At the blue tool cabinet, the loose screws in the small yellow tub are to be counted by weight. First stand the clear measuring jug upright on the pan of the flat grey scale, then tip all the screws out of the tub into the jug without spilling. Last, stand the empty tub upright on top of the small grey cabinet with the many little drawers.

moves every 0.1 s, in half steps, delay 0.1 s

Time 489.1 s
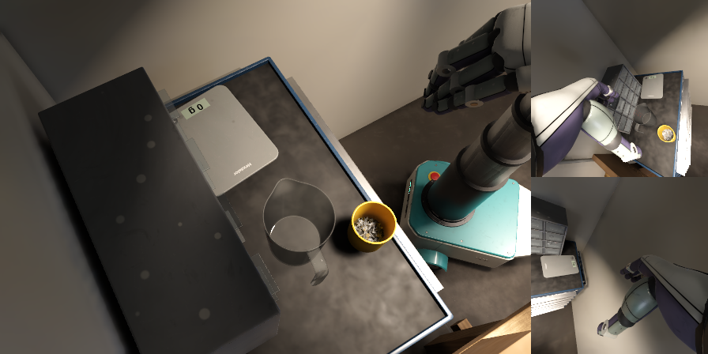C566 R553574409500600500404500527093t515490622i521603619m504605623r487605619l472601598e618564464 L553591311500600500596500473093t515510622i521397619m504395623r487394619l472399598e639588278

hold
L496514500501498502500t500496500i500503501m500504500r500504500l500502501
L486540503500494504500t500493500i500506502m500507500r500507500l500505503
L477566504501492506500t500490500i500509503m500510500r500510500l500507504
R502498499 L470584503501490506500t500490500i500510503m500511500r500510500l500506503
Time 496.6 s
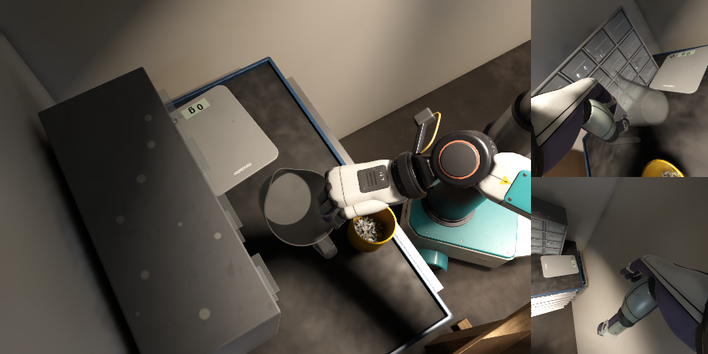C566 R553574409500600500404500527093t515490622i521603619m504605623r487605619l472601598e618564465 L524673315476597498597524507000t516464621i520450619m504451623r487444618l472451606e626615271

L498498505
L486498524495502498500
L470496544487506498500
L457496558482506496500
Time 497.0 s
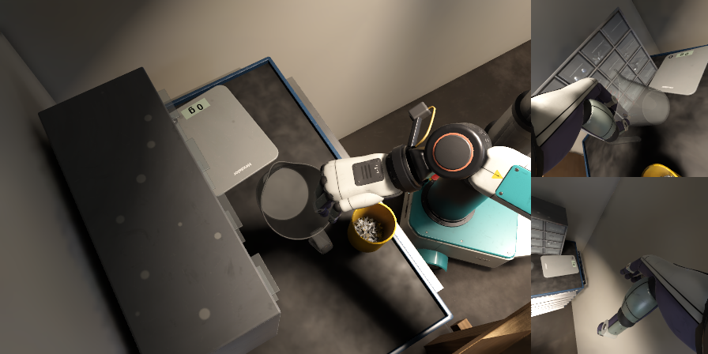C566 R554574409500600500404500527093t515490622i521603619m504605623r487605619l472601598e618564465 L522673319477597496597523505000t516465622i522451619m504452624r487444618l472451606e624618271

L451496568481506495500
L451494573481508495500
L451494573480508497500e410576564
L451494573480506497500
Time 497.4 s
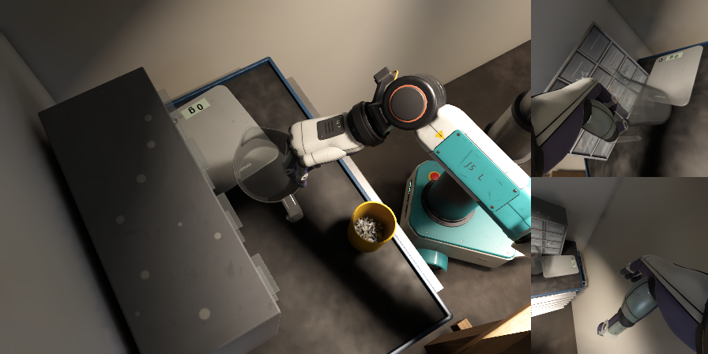C566 R553574409500600500404500527093t515490622i521603619m504605623r487605619l472601598e618564465 L511672333481597483598519497000t516465622i522451619m504452624r487444618l472451606e605640279

L451494573479506495500t500480491i498508496m502510494
L451496573479508495500
L450496571480508497500
L454496569482508496500
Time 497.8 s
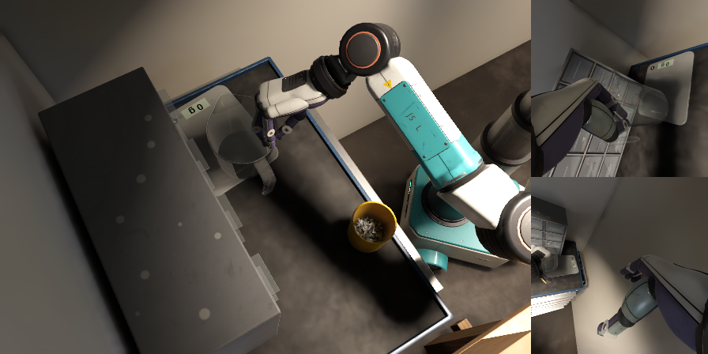C566 R553574409500600500404500527093t515490622i521603619m504605623r487605619l472601598e618564465 L500671349483593469598514489000t516465621i521451619m502453623r487444618l472451606e586650297

L456496565482506496500
L466496553486506499500t500480492m503511494
L476496539490504499500
L489496517496502500500
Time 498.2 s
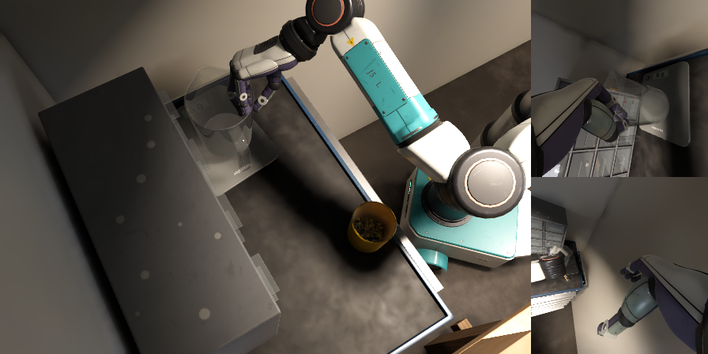C566 R553574409500600500404500527093t515490622i521603619m504605623r487605619l472601598e618564465 L491671361485590458598509483000t515465621i521451619m503452623r487444618l472451606e574652314

L497498504
hold
L502498499
L503502501499500503500
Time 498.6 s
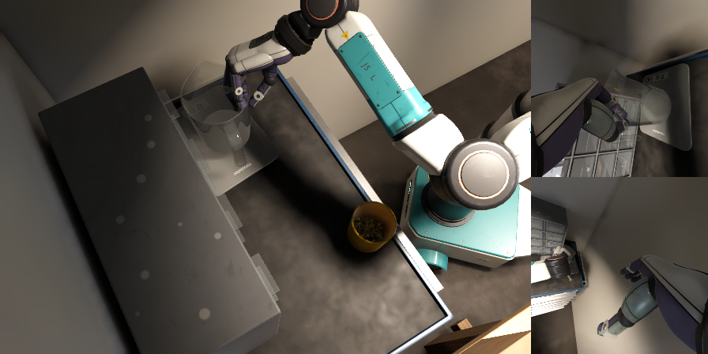C566 R553574409500600500404500527093t515490622i521603619m504605623r487605619l472601598e618564465 L490671362485589457598508482000t515465621i521451619m504452623r487444618l472451606e572651317

L506520499494500506500
L508536498490500508500t499481492
L505536497494500506500
L503528501497500504500e504506495
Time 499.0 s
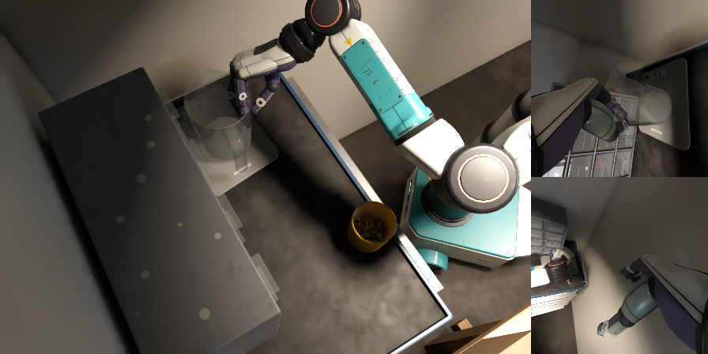C566 R553574409500600500404500527093t515490622i521603619m504605623r487605619l472601598e618564465 L491676362481586453598511482000t515465621i521451619m504452624r487444618l472451606e573654316

L503514501
hold
hold
L500500500t499482493i500507497
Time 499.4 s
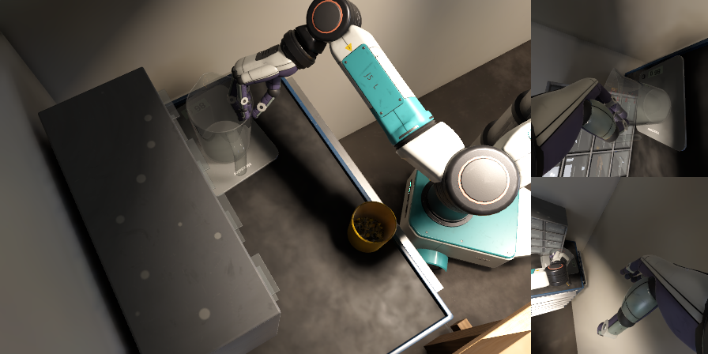C566 R553574409500600500404500527093t515490622i521603619m504605623r487605619l472601598e618564465 L491679362481586453598512482000t515464621i520451619m504452623r487444618l472451606e574655315

Lt499491497i500503499m501506497
Lt500501500i499500500m500499500
Li500499500r500499500l500499500
L500498500i500499500m500499500
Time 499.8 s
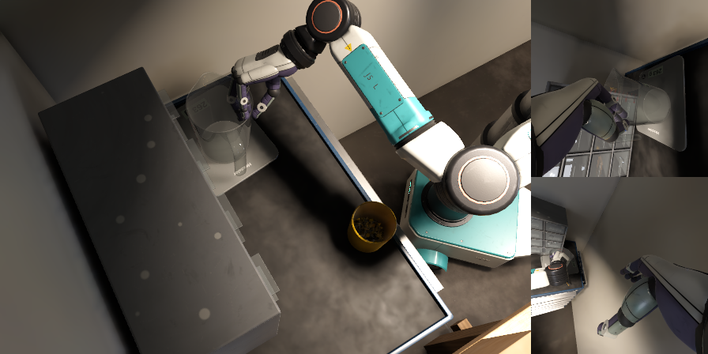C566 R553574409500600500404500527093t515490622i521603619m504605623r487605619l472601598e618564465 L491679362481586453598512482001t515466622i520450619m504450624r487444618l472451606e574655315

Lt500501500r500498500l500498500
L503496501i500499501m500499500r500498500l500498501
L503480501t500505499i500495501m500494499r500494500l499495501
L502460499t500508500i500486503m500485501r500490501l500490501
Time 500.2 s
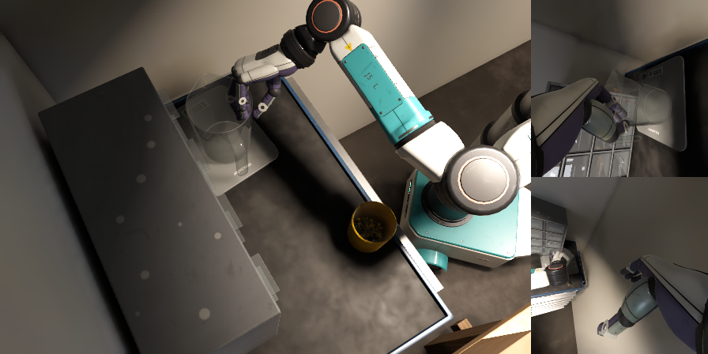C566 R553574409500600500404500527093t515490622i521603619m504605623r487605619l472601598e618564465 L491678362481586453598512482003t515467622i521449620m504449624r487441618l472448607e574654316

L500448500t500510500i500484502m500484499r500489501l500483501
L500444500t500510500i500486501m500488499r500488501l502488501
L500452500t500510501i500489501m500489499r500488500l499486500
L502464499t500511501i500489501m500489500r500488500l500488499
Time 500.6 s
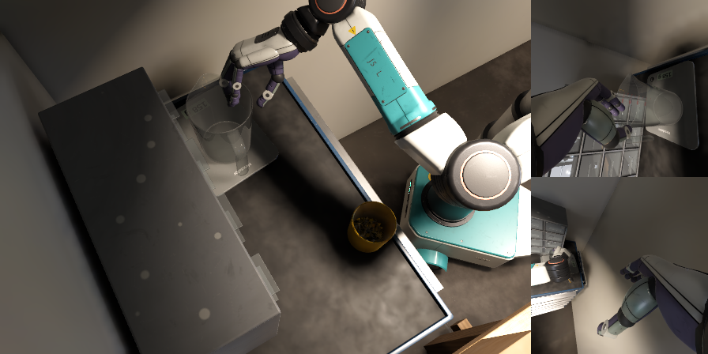C566 R553574409500600500404500527093t515490622i521603619m504605623r487605619l472601598e618564465 L491667362480586453598512482031t515478621i521432623m504432623r487428620l472432608e572651316

L502482499t500511500i500489500m500488500r500488500l500486498
Lt500512500i500489500m500489500r500488500l501489498
L500498500t500512500i500489500m500489500r500489500l500489497
Lt500512500i500489499m500489500r500490500l500491497
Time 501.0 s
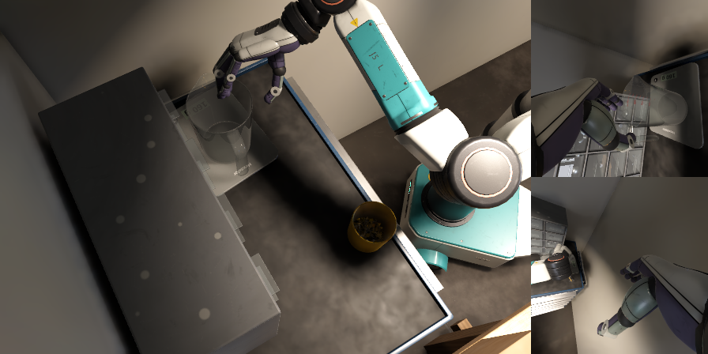C566 R553574409500600500404500527093t515490622i521603619m504605623r487605619l472601598e618564465 L491664362481586453598512482060t515492622i521417623m504417623r487412620l472417606e571649317

Lt500511500i500490498m500489500r500492500l500492497
Lt500511500i500490498m500489500r500490500l500492497
Lt500509500i500490498m500489500l500492496e500520512
Li500491497m500490499l500492496e502542524
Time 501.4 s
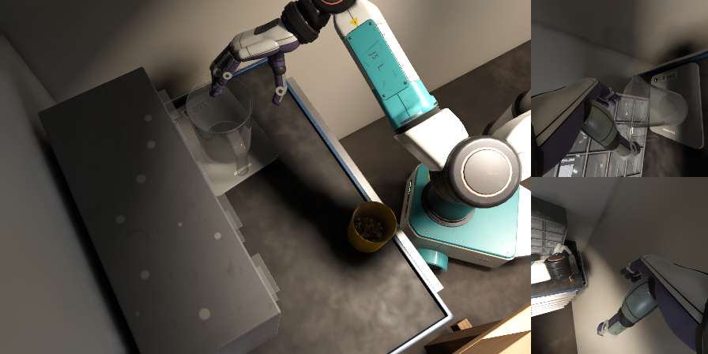C566 R553574409500600500404500527093t515490622i521603619m504605623r487605619l472601598e618564465 L491664362480586453598512482088t515506622i521404621m504403623r487400620l472406602e571649317

L501500502m500493500r500498500l500494497e504552532
Lr500498500e503552539
Lr500497500e505552543
Le506550544
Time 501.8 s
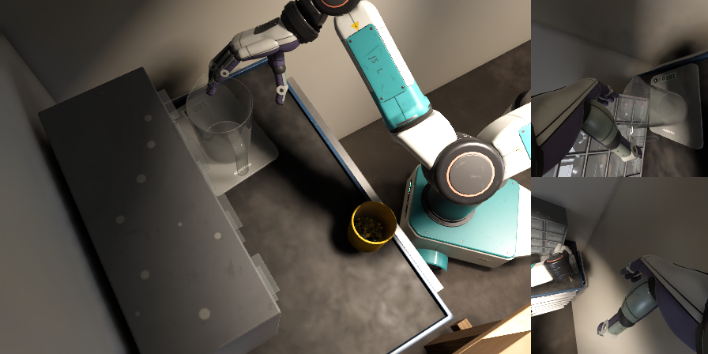C566 R553574409500600500404500527093t515490622i521603619m504605623r487605619l472601598e618564465 L491664362481586453598512482093t515511622i521397619m504395623r487396620l472399599e572659323

Le507548549
Le509546554
Le510540559
Le508530548
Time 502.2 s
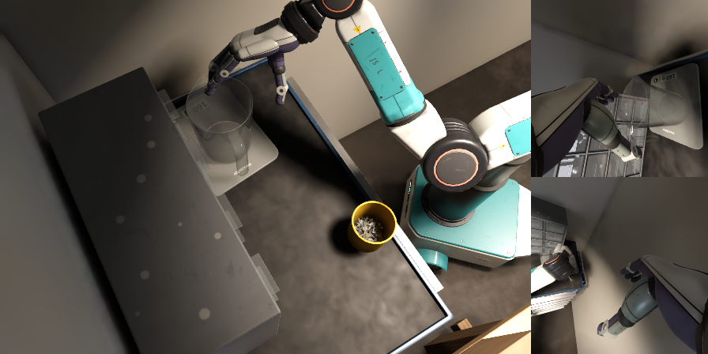C566 R553574409500600500404500527093t515490622i521603619m504605623r487605619l472601598e618564464 L491664362481586453598512482093t515511622i521397619m504395623r487394619l472399598e574670334

L502500499
hold
hold
hold
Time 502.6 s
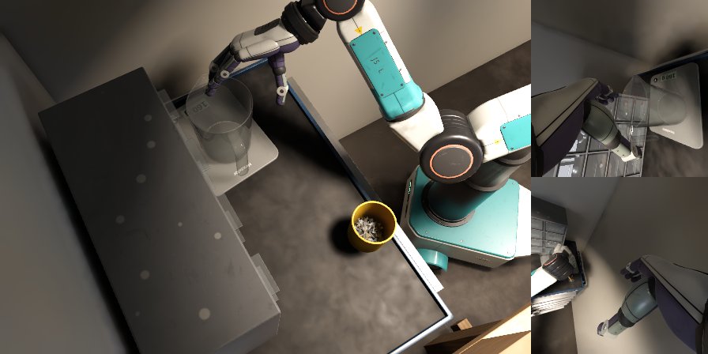C566 R553574409500600500404500527093t515490622i521603619m504605623r487605619l472601598e618564465 L491664362481586453598512482093t515511622i521397619m504395623r487394619l472399598e575674340

L502498499
L516502487508496502500
L530506472518492504500
L542508456526490506500
L550510450531488506500
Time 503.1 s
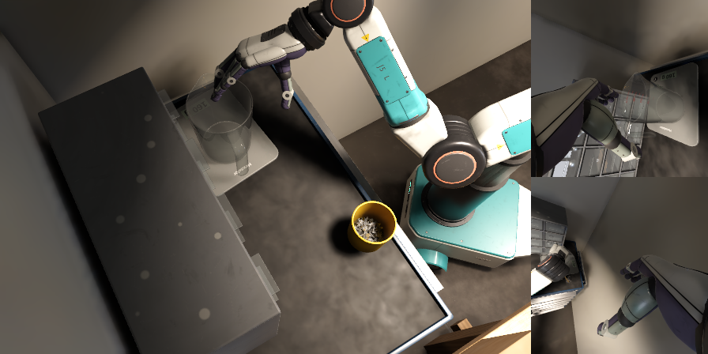C566 R553574409500600500404500527093t515490622i521603619m504605623r487605619l472601598e618564465 L494665359481589458598515485093t515511622i521397619m504395623r487394619l472399598e578677337

L553512448533486507500
L555514447533484507500
L557514446533484507500
L557514446533486507500
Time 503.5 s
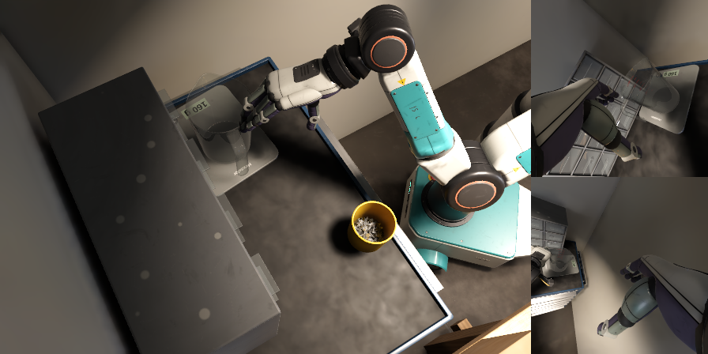C566 R553574409500600500404500527093t515490622i521603619m504605623r487605619l472601598e618564465 L505668348478595479597522500093t515511622i521397619m504395623r487394619l472399598e588687330

L555514447533486507500
L555514447532486508500
L555514447532486508500e557540507
L555514447533486507500
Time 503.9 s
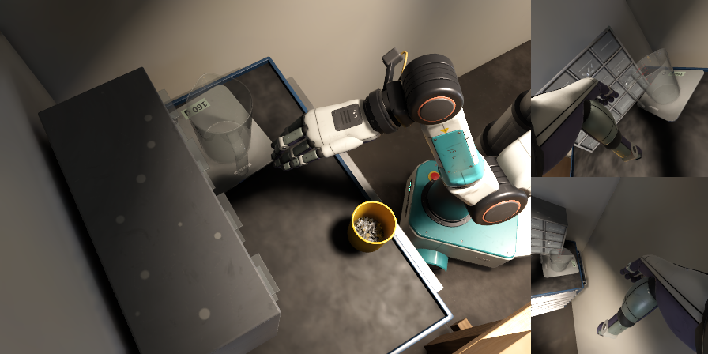C566 R553574409500600500404500527093t515490622i521603619m504605623r487605619l472601598e618564465 L518671337473596502595526517093t515511622i521397619m504395623r487394619l472399598e602697328

L555516447533486507500
L555516447533486507500
L555516447533486507500
L555516447533486507500
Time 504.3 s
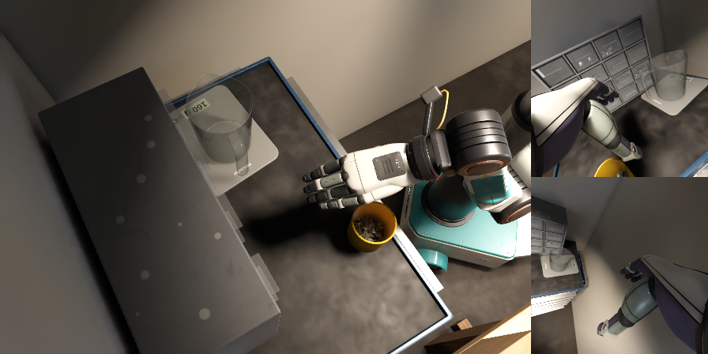C566 R553574409500600500404500527093t515490622i521603619m504605623r487605619l472601598e618564464 L530674326466591524591525534093t515511622i521397619m504395623r487394619l472399598e614704331

L555518447533486507500e547520515
L555518447532484508500e562516496
L557518446532484508500e575512479
L558516447533486507500e582508475
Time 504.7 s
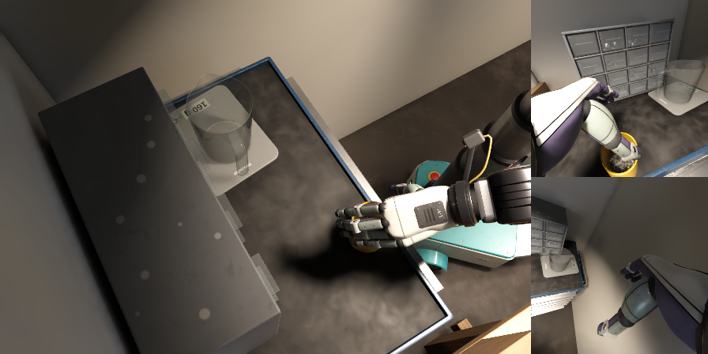C566 R553574409500600500404500527093t515490622i521603619m504605623r487605619l472601598e618564464 L542678314457580541584520550093t515511622i521397619m504395623r487394619l472399598e626709334

L556516448533486507500e575506486
L556518448533486507500e554506507
L553518450533488507500
L548516455529488507500
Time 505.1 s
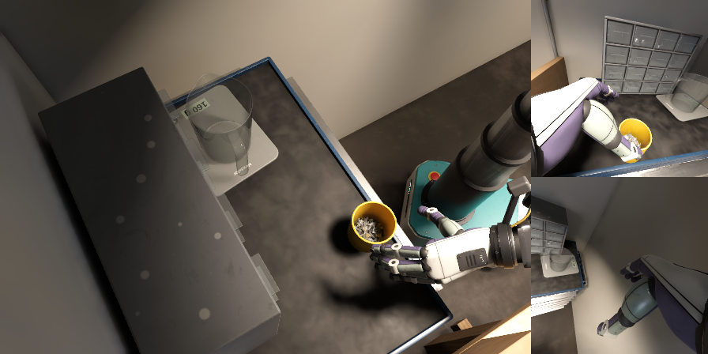C566 R553574409500600500404500527093t515490622i521603619m504605623r487605619l472601598e618564464 L555681303447565555577509563093t515511622i521397619m504395623r487394619l472399598e642711332

L540514464523490505500
L529510475518492504500
L516504487
hold
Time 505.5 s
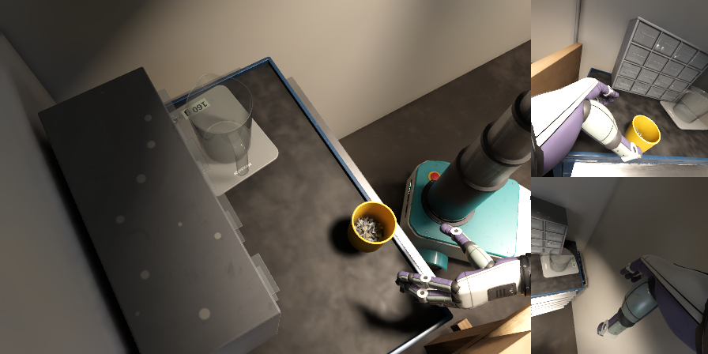C566 R553574409500600500404500527093t515490622i521603619m504605623r487605619l472601598e618564465 L563684295440551562572500570093t515511622i521397619m504395623r487394619l472399598e646712335

hold
hold
hold
L489516513
L479536523
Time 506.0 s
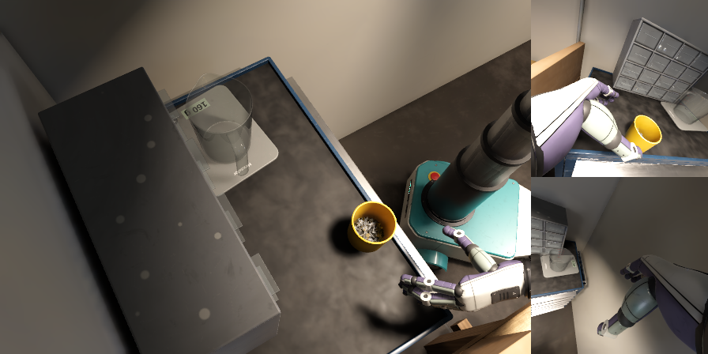C566 R553574409500600500404500527093t515490622i521603619m504605623r487605619l472601598e618564465 L563684295440551562572500570093t515511622i521397619m504395623r487394619l472399598e646712335

L470548533
L466554537
L462550539
L460542540e498504538
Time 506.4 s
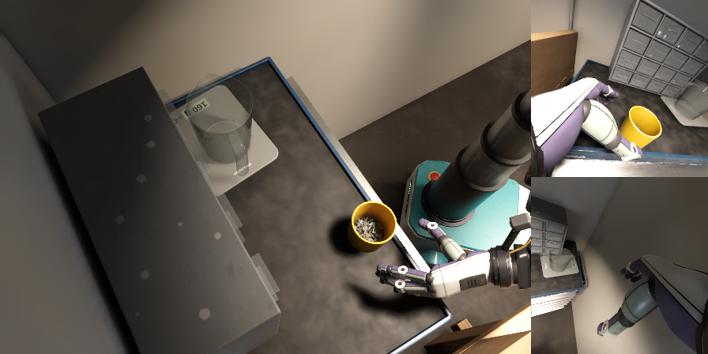C566 R553574409500600500404500527093t515490622i521603619m504605623r487605619l472601598e618564465 L556695302440551562572500570093t515511622i521397619m504395623r487394619l472399598e646713344

L462530539e511502519
L467520536e518500504
L472514532e519498497
L477510524e516498491
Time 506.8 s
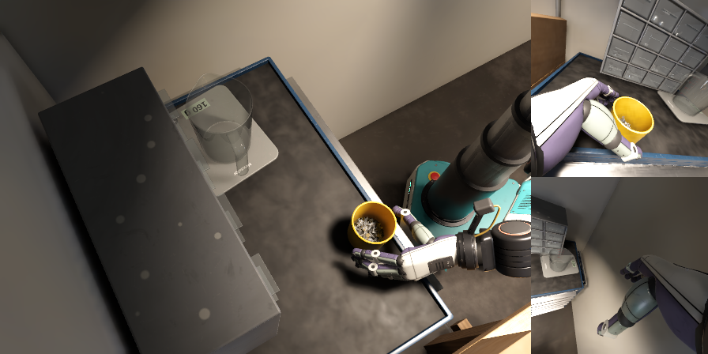C566 R553574409500600500404500527093t515490622i521603619m504605623r487605619l472601598e618564464 L548702311440551562572500570093t515511622i521397619m504395623r487394619l472399598e648714349

L487506514e510500492
hold
hold
hold
Lt500498500i500501501m500502500r500502500l500501501
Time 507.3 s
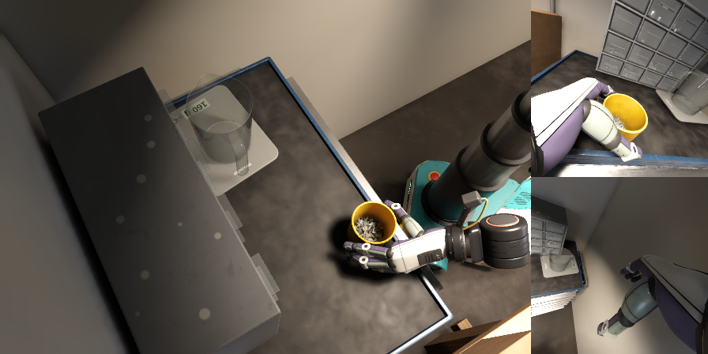C566 R553574409500600500404500527093t515490622i521603619m504605623r487605619l472601598e618564464 L545703313440551562572500570093t515511622i521397619m504395623r487394619l472399598e650714348

Lt500494500i500504502m500505500r500505500l500503502
Lt500495500
Lt500496500i500504502m500504500r500504500l500503502
Lt500496500i500505502m500504500r500504500l500503502
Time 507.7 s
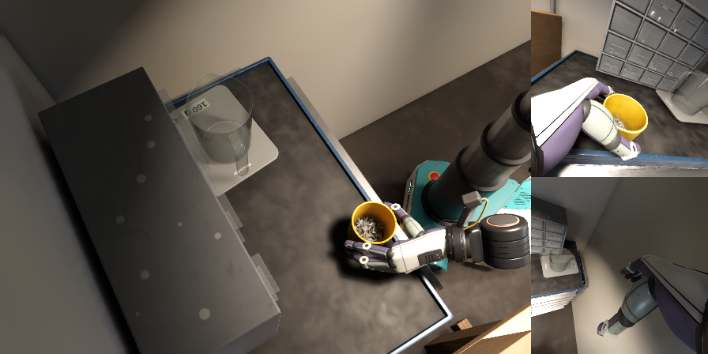C566 R553574409500600500404500527093t515490622i521603619m504605623r487605619l472601598e618564464 L545703313440551562572500570090t515505622i521401620m504399623r487399620l472401600e650714348

Lr500504500l500504502
Lt500496500i500505501m500504500r500504500l500504502
Lt500496500i500505501m500504500r500504500l500504502
Lt500496500m500504500r500504500l500504502
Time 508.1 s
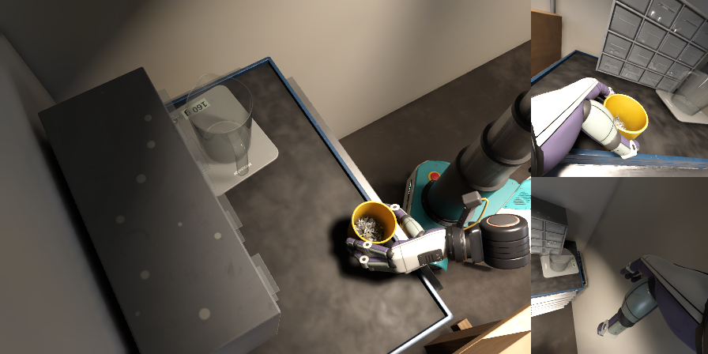C566 R553574409500600500404500527093t515490622i521603619m504605623r487605619l472601598e618564464 L545703313440551562572500570081t515501622i521407622m504403623r487404620l472406602e650714348

Lt500501500i500503501m500504500r500504500l500504502
Lm500504500r500504500l501504501
Lm500504500r500504500l501504501
Li500499500m500504500r500504500
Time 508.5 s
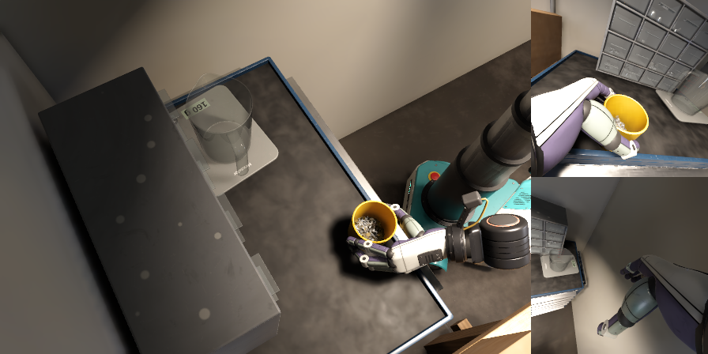C566 R553574409500600500404500527093t515490622i521603619m504605623r487605619l472601598e618564464 L545703313440551562572500570078t515502622i521409622m504408623r487409620l472412604e650714348

Lm500504500r500504500l500499500
Lm500505500r500504500
Lm500505500r500504500l499500500
Lm500505500r500504500l500503501
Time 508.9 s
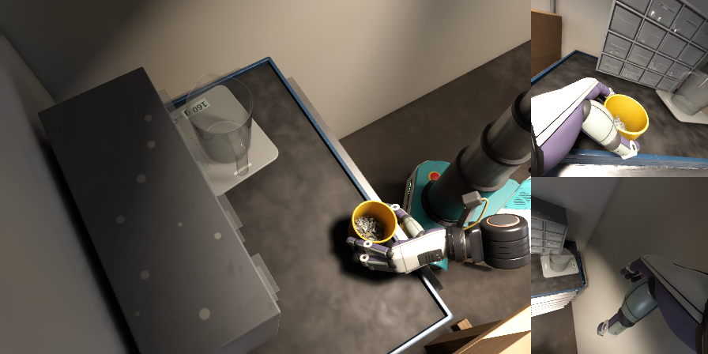C566 R553574409500600500404500527093t515490622i521603619m504605623r487605619l472601598e618564464 L545703313440551562572500570077t515502622i521408622m504414623r487414620l472411604e650714348

Li500501500m500500499r500502500
Lt500489501i500506501m500502499
Lt500479500i500510501m500505499l500501500
L500494500t501474499i500512501m500508499
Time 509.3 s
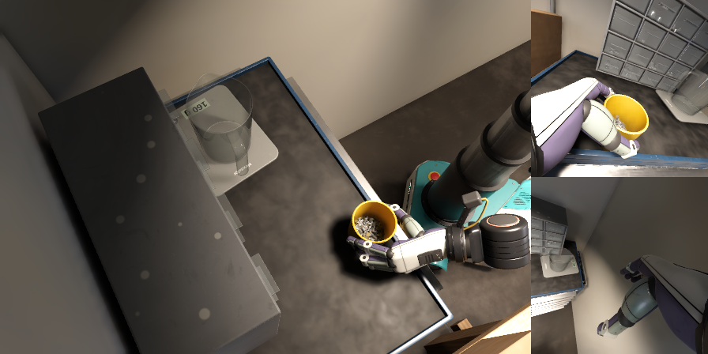C566 R553574409500600500404500527093t515490622i521603619m504605623r487605619l472601598e618564464 L545703313440551562572500570073t516501623i521410623m504414623r487416620l472414605e650714348

L500476500t500476499r500504500e506496478
L500454500t501473498i500514501m501513499l500503501e513494454
L502436499t501473497l500504501e513490433
L502428499e512486423
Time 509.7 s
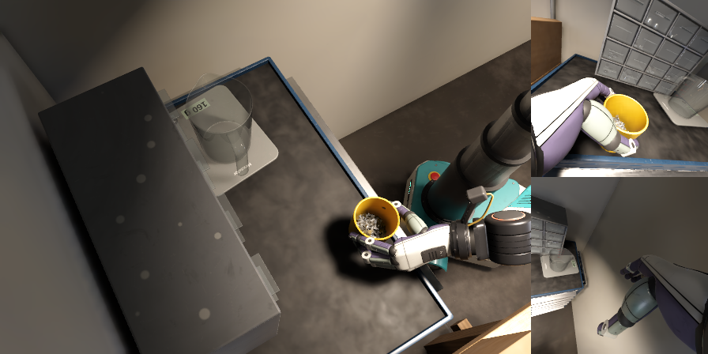C566 R553574409500600500404500527093t515490622i521603619m504605623r487605619l472601598e618564465 L545696313440551562572500570071t515499623i521412623m504415623r487417620l472416606e651713343

L500438500e512482427
L501456502e511484441
L501476502e506490469
Le501496490
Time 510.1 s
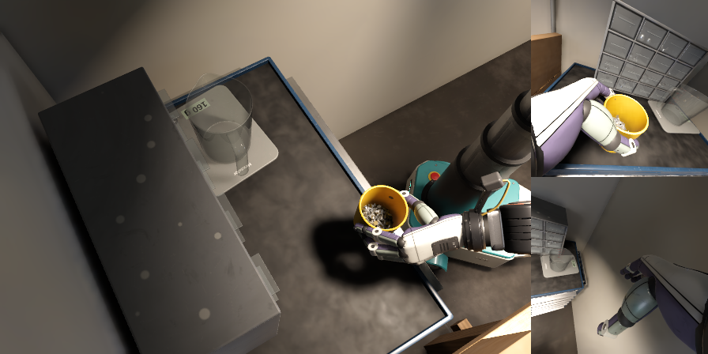C566 R553574409500600500404500527093t515490622i521603619m504605623r487605619l472601598e618564465 L545684313440551562572500570071t515499623i521412623m504415623r487417620l472419606e654710328

L500498500
hold
L498496501
L484482509495496498500
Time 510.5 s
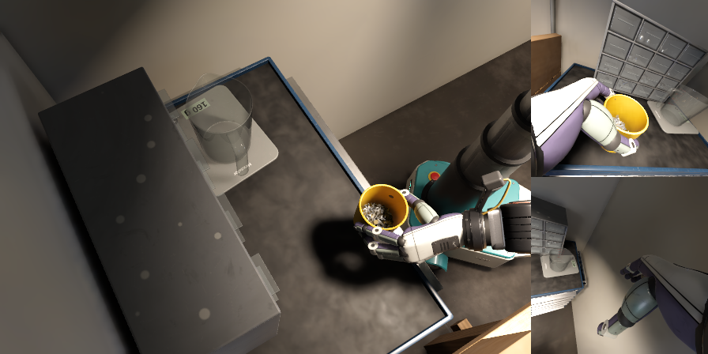C566 R553574409500600500404500527093t515490622i521603619m504605623r487605619l472601598e618564465 L545684314440551562572500570071t515499623i521412623m504415623r487417620l472419606e654709327

L468468520489494497500
L452454529484490495500
L441444533478486494500
L436438538476486493500
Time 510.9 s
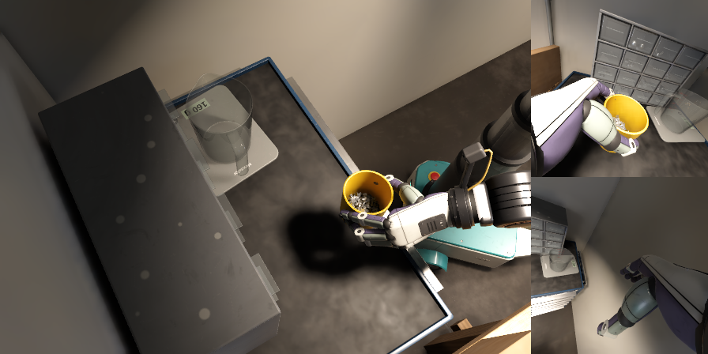C566 R553574409500600500404500527093t515490622i521603619m504605623r487605619l472601598e618564465 L537677318438558553567505574071t516499623i521412623m504415623r487417620l472419606e644709325

L433438540477486492500
L430442539476486493500
L428446540474484494500
L426454543474484494500
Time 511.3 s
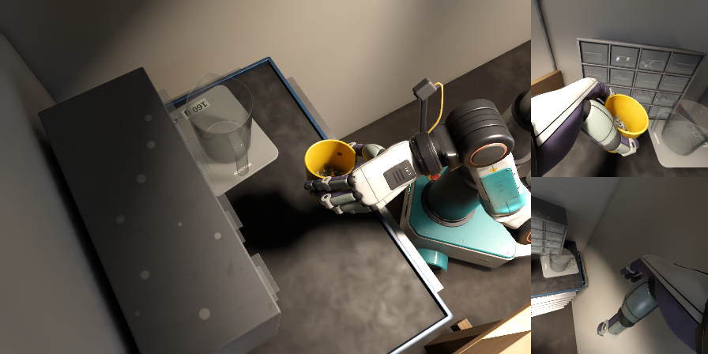C566 R553574409500600500404500527093t515490622i521603619m504605623r487605619l472601598e618564465 L521664326437570533559516579071t516499623i521412623m504415623r487417620l472419606e619702321

L422460545474484494500
L420468546473484492500
L422474545473484492500
L427480545476486493500
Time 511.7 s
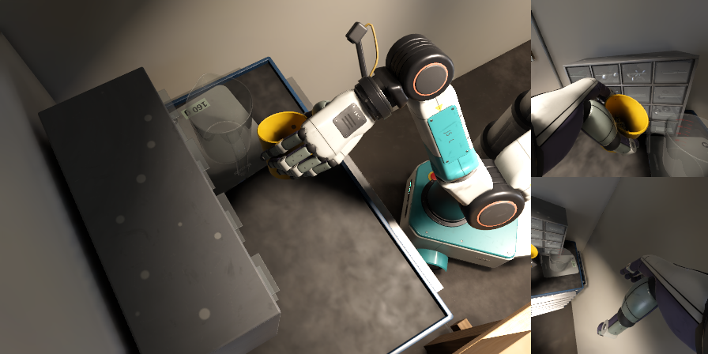C566 R553574409500600500404500527093t515490622i521603619m504605623r487605619l472601598e618564465 L503657335439578510550529581071t516499623i521412623m504415623r487417620l472419606e596691324

L434486541477486495500
L447488532482490496500
L462492523487494498500e470472521
L483496511
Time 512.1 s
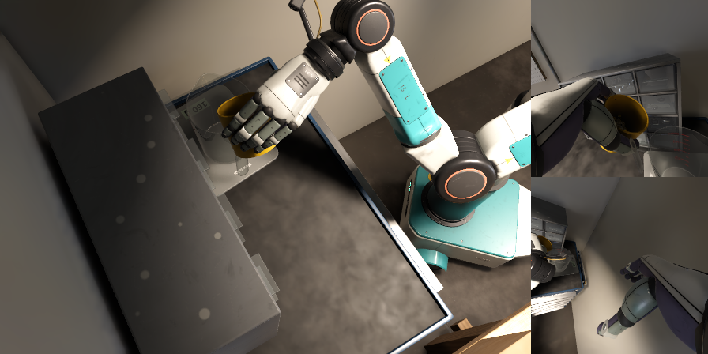C566 R553574409500600500404500527093t515490622i521603619m504605623r487605619l472601598e618564465 L489654342442581491544540581071t516499623i521412623m504415623r487417620l472419606e582682334

L497498504
L503498501500500500500
hold
hold
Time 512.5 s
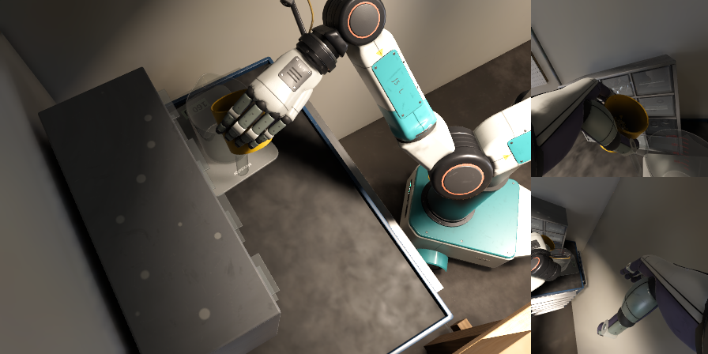C566 R553574409500600500404500527093t515490622i521603619m504605623r487605619l472601598e618564465 L488654343442581489543542580071t516499623i521412623m504415623r487417620l472419606e580680335

hold
hold
hold
L497500504493500495500
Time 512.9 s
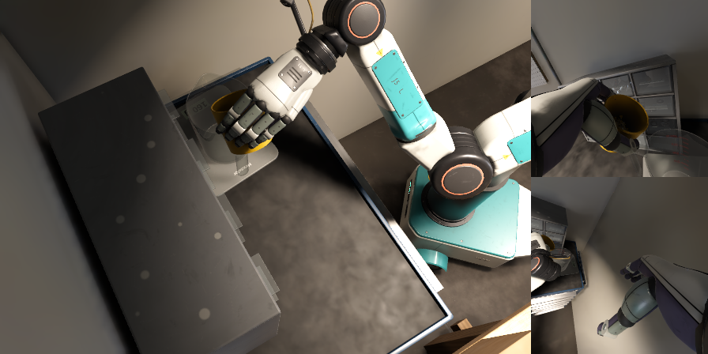C566 R553574409500600500404500527093t515490622i521603619m504605623r487605619l472601598e618564465 L488654343442581489543542580071t516499623i521412623m504415623r487417620l472419606e580680335

L496502509483500489500
L493504513474500487500
L493504516471500484500
L494504517467500482500
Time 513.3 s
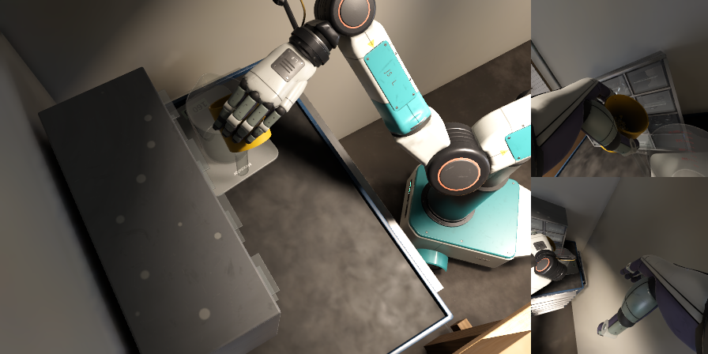C566 R553574409500600500404500527093t515490622i521603619m504605623r487605619l472601598e618564465 L487655345449583477547549574071t516499623i521412623m504415623r487417620l472419606e578677336

L492506518467500482500
L492508518467500482500
L492506518467502482500t499473497m500511499r501504499
L492506518470502482500
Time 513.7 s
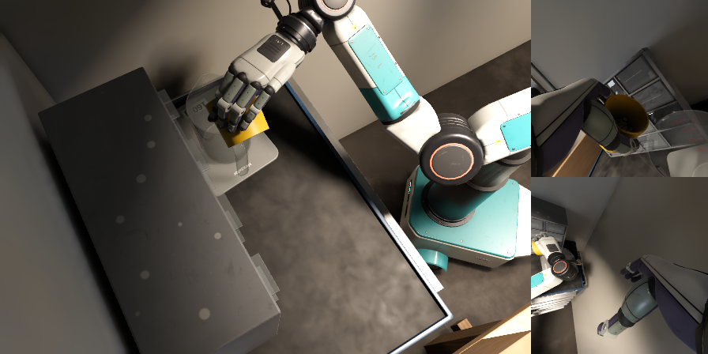C566 R553574409500600500404500527093t515490622i521603619m504605623r487605619l472601598e618564465 L485656348461581455554559559071t516499623i521412623m504415623r487417620l472419606e575673338

L492506518470500482500
L492506518467500482500
L494506517467500482500
L494504515470500482500
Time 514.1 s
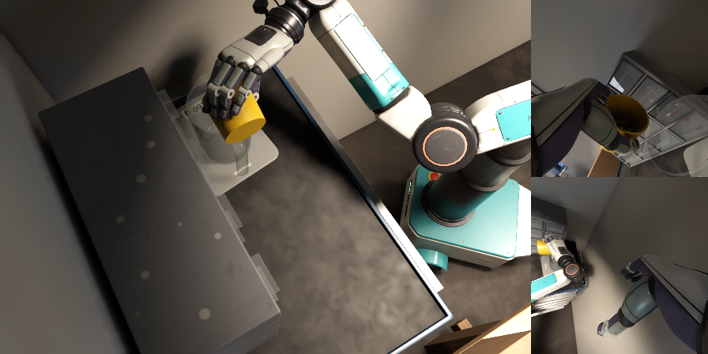C566 R553574409500600500404500527093t515490622i521603619m504605623r487605619l472601598e618564465 L484658351472572436564564544071t516499623i521412623m504415623r488417619l472419606e572670342

L493502513471502484500
L493502513472502486500
L495500512474500487500
L495498512476500486500
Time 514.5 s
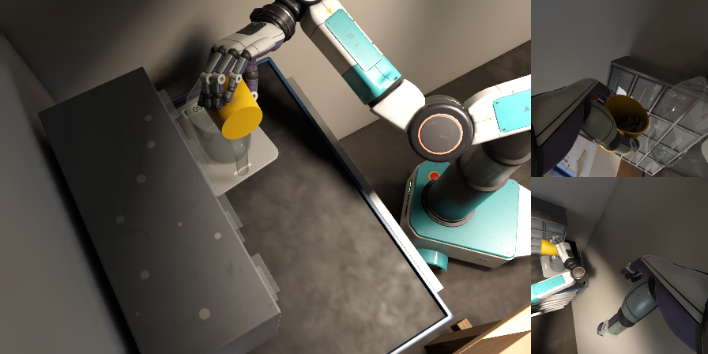C566 R553574409500600500404500527093t515490622i521603619m504605623r487605619l472601598e618564465 L482658353480559421571564529071t516499623i521412623m504415623r488417619l472419606e570668345

L497500511476500486500
L496502509480500488500t500470496i499516500m500513498r500504500l500501501
L496502509481500490500
L498502508481500490500
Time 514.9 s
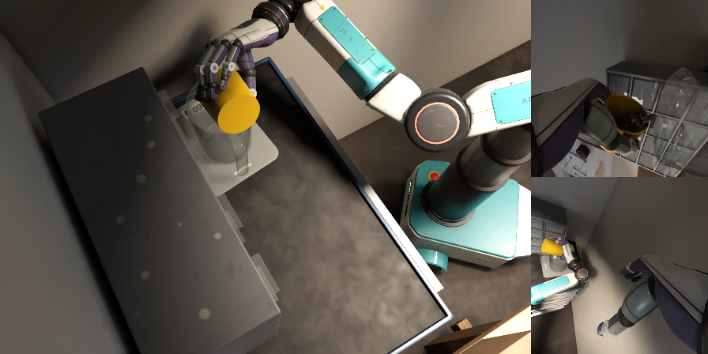C566 R553574409500600500404500527093t515490622i521603619m504605623r487605619l472601598e618564465 L481658355485546412577560519070t516499623i521413623m504415623r488417619l472419607e569666348

L498502508483502489500t500469496i500516500l500502500
L497502506484500491500e495490503
L498502508482500492500
L497502506481500490500
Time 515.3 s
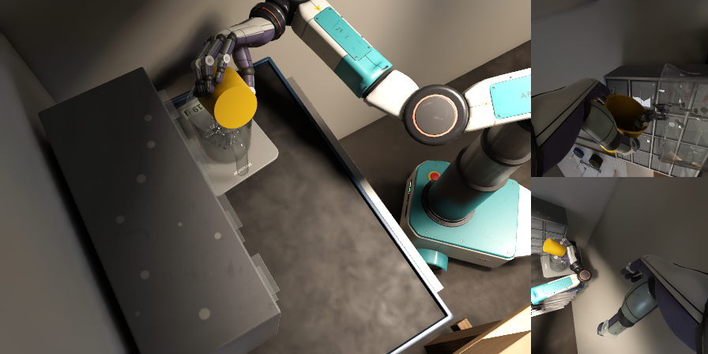C566 R553574409500600500404500527093t515490622i521603619m504605623r487605619l472601598e618564465 L481659357488534407582556510070t517499623i521414623m504415623r488417619l472422607e568664350

L496504509480500488500
L496502509479500487500
L496502509480500488500
L498502508484500491500
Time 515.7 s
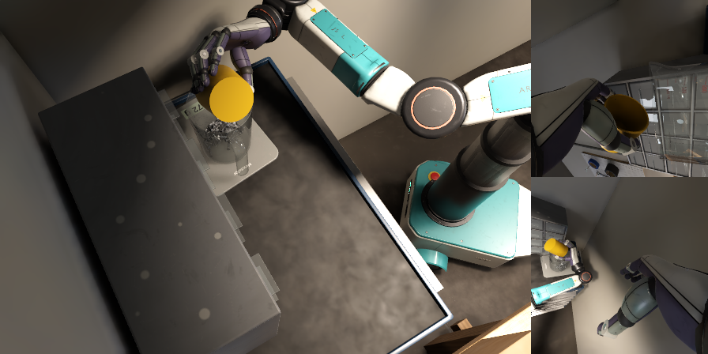C566 R553574409500600500404500527093t515490622i521603619m504605623r487605619l472601598e618564465 L480659359491520402587549502070t517499623i521414623m504415623r488417619l472422607e568663352

L498502505486500492500
L499500503491502496500
hold
L502498499500500500500
